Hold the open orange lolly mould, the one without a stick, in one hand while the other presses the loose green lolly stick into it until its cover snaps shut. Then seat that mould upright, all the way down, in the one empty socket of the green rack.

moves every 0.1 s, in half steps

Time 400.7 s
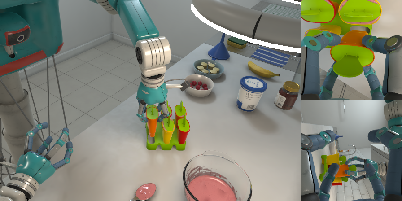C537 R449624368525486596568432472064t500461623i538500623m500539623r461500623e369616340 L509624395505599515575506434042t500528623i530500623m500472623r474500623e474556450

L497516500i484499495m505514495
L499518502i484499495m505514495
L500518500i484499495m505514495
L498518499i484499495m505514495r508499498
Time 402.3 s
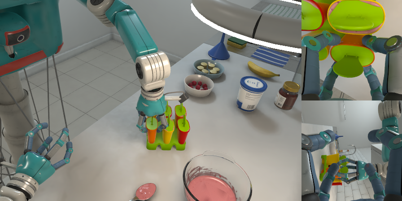C537 R449624368525486596568432472064t500461623i538500623m500539623r461500623e369616340 L510633395505599515575506434043t500529623i530500623m500472623r474500623e472564448

L498502499498500499500t500502500i502500500m500498500r498500500
L498500499t500503500i503500500m500497500r497500500
Lt500505500i505500500m500494500r493500500
L497494500498500499500t500506500i505500500m500493500r492500500
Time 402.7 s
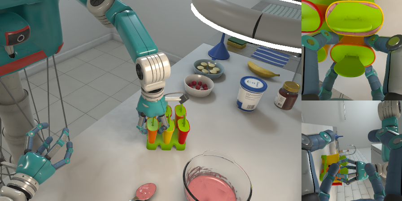C537 R449624368525486596568432472064t500461623i538500623m500539623r461500623e369616340 L510634394506599514575505434050t500533623i534500624m500469623r470500623e471565448

L497480500t500504500i503500500m500495500
L499464502r496500500
Re500500500 L497450503e506458505
L496442505t500505500i505500500m500494500r494500500
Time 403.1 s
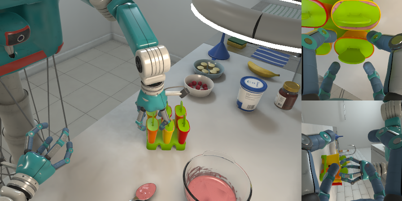C537 R449624368525486596568432472064t500461623i538500623m500539623r461500623e369616340 L510628394506599514575504434059t500536623i537500624m500464623r464500623e473558450

L493438508t500506500i506500500m500493500r493500500
L489438512
L487430518m500497500r497500500
L482428521e509430529
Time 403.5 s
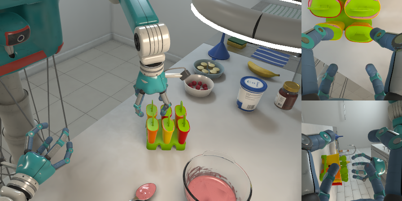C537 R449624368525486596568432472064t500461623i538500623m500539623r461500623e369616340 L508614396507599514575504434071t500542623i542500624m500458623r458500623e476546454

L482434521e504438525
L485448517e503458518
L492472509e501480508
hold
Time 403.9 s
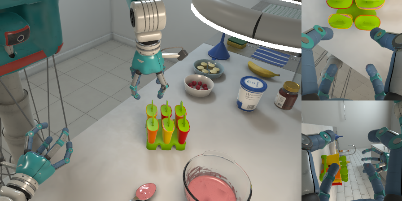C537 R449624368525486596568432472064t500461623i538500623m500539623r461500623e369616340 L506604400507599514575504434071t500542623i542500623m500458623r458500623e476536459

hold
hold
hold
hold
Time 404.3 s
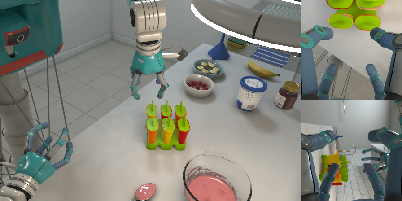C537 R449624368525486596568432472064t500461623i538500623m500539623r461500623e369616340 L506604400506599514575504434071t500542623i542500623m500458623r458500623e476536459

hold
hold
L499496502
hold
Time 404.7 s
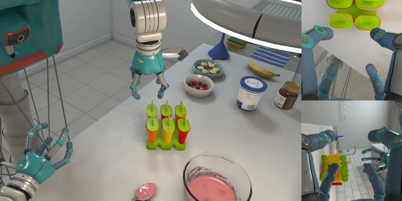C537 R449624368525486596568432472064t500461623i538500623m500539623r461500623e369616340 L506604400506599514575504434071t500542623i542500623m500458623r458500623e476536459

hold
hold
hold
hold
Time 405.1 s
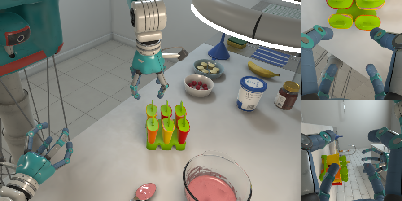C537 R449624368525486596568432472064t500461623i538500623m500539623r461500623e369616340 L506604400506599514575504434071t500542623i542500623m500458623r458500623e476536459

hold
hold
hold
hold
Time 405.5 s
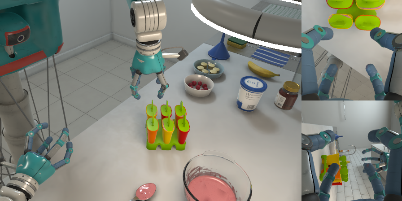C537 R449624368525486596568432472064t500461623i539500623m500539623r461500623e369616340 L506604400506599514575504434071t500542623i542500623m500458623r458500623e476536459

done
